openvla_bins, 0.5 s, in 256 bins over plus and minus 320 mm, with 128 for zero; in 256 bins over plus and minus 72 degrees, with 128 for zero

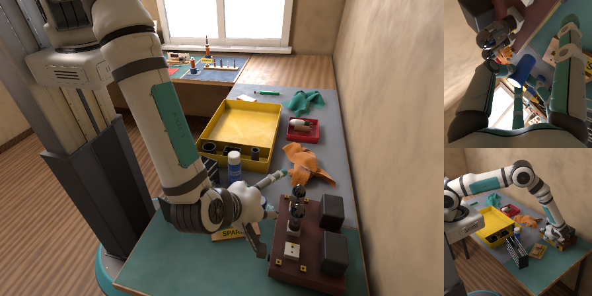R 97 140 600, 54 15 83, -78 -28 56, 27, tips 0 -20 145, 97 -31 142, 13 19 146, -12 19 145, -92 -30 144. Base. Camera 632, -6 -78 -62

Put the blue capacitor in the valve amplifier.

136 132 119 135 178 175 21 128 128 128 127 128 128 128 128 128 128 128 128 128 128 128 128 128 128
